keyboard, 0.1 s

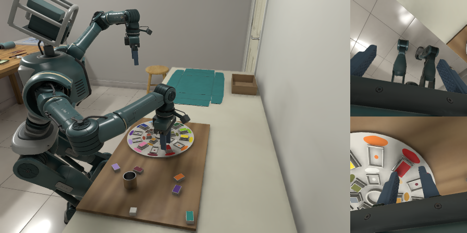R -32 549 776, 0 100 0, -33 0 -95, 36. L -204 356 1249, 0 100 0, 24 0 -97, 110. Base. Camera 607, 0 48 87, 100 -1 0

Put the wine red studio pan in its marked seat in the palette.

R> a15 s17 e2
